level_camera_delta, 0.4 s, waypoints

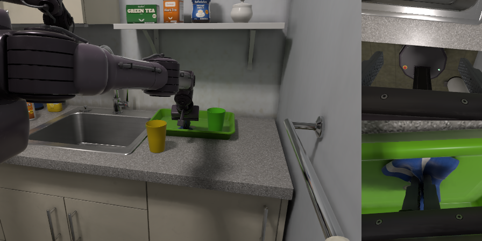R 23 416 1106, 6 82 56, -99 -1 11, 5. L -385 187 900, 0 100 0, 97 0 -23, 110. Camera 441, 0 33 94, 100 0 0

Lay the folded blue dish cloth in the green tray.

R494503500500500500535 L500500500500500500500
